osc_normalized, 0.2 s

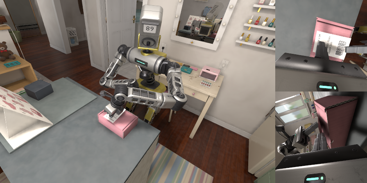R 418 101 88, 93 32 -20, -21 -1 -98, 0. L 511 114 89, 2 -34 -94, -100 -7 0, 0. Base. Camera 865 535 670, -65 -47 -60, -62 78 7

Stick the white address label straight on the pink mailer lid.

[0.002, -0.001, -0.005, 0.000, 0.000, 0.000, 1.00, 0.001, -0.002, -0.061, 0.000, 0.000, 0.000, 1.00, 0.000, 0.000, 0.000]
